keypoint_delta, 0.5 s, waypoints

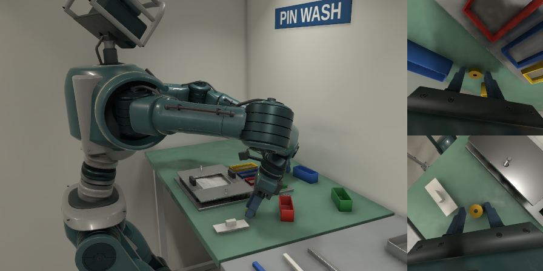R 114 462 865, -42 91 7, 17 0 99, 44. L 272 465 1180, 27 90 33, -77 0 64, 44. Base. Camera 484, -1 27 96, 100 4 0

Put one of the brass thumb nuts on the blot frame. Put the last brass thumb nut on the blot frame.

R500500500500500500500500500 L501502500529500475467500525
